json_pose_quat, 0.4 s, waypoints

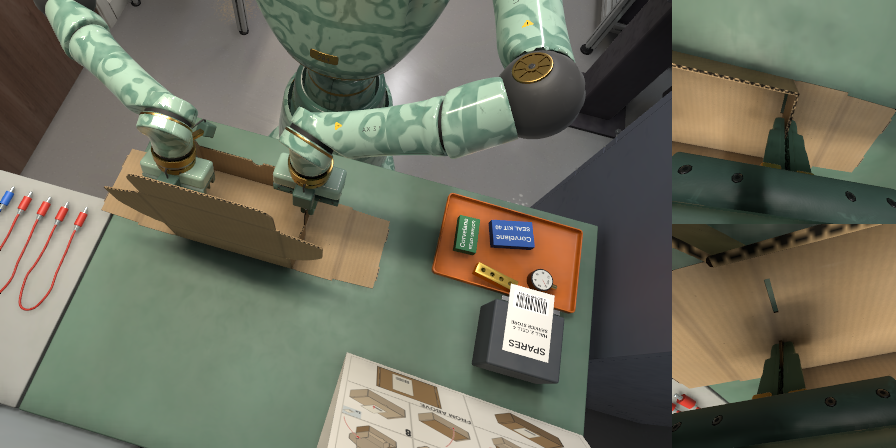R 518 -144 797, 31 2 -95, -7 100 0, 2. L 452 78 837, 9 0 -100, -6 100 0, 2. Base. Camera 741 188 1591, -34 -6 -94, -33 94 6
{"right": {"position": [0.518, -0.144, 0.797], "rotation": [0.157, -0.034, 0.987, 0.007], "gripper": 0.002}, "left": {"position": [0.452, 0.078, 0.837], "rotation": [0.045, -0.031, 0.999, 0.001], "gripper": 0.002}, "base": [0.000, 0.000, 0.000]}

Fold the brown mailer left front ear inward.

{"right": {"position": [0.519, -0.146, 0.787], "rotation": [0.152, -0.034, 0.988, 0.008], "gripper": 0.000}, "left": {"position": [0.454, 0.059, 0.835], "rotation": [0.039, 0.121, 0.992, 0.003], "gripper": 0.000}, "base": [0.000, 0.000, -0.001]}
